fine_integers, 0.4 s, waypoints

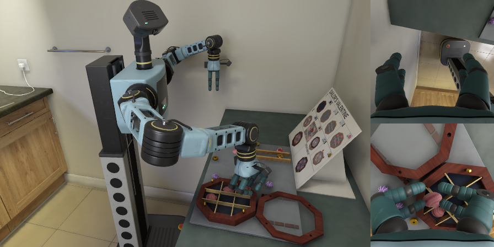R 448 -302 55, 12 -12 -98, -75 -66 -1, 18, tips 19 -18 107, 19 17 107, -19 20 109, -19 -21 109. L 322 359 221, 0 0 -100, 0 -100 0, 112, tips 19 66 131, 19 -66 131, -19 -66 131, -19 66 131. Base. Camera 330 -999 662, -11 89 -44, 99 10 -4
44795,-30227,5511,27970,-12616,2509,1839,1855,-1806,10742,1857,1653,10694,-1857,2050,10857,-1857,-2062,10856,32157,35933,22128,-31411,5,9,11170,1884,6581,13094,1857,-6595,13114,-1857,-6606,13106,-1857,6620,13101,0,0,0

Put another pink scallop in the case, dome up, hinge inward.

43512,-32855,4422,27171,-13566,2794,1800,1855,-1793,10734,1857,1617,10638,-1857,1608,10657,-1857,-1648,10653,32145,35929,22132,-31401,6,-2,11155,1888,6594,13089,1857,-6589,13176,-1857,-6607,13105,-1857,6614,13101,0,-16,-2
